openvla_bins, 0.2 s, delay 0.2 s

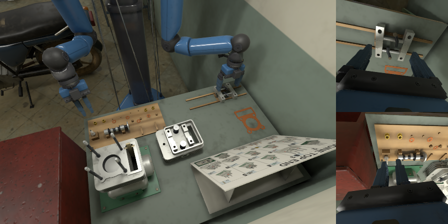R -335 -4 710, 22 79 57, 86 -43 28, 21. L 303 -133 865, 4 65 76, 95 -27 18, 94. Base. Camera 714, 1 -54 -84

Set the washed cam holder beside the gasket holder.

128 128 128 128 128 128 57 128 135 138 128 128 128 255 128 128 128
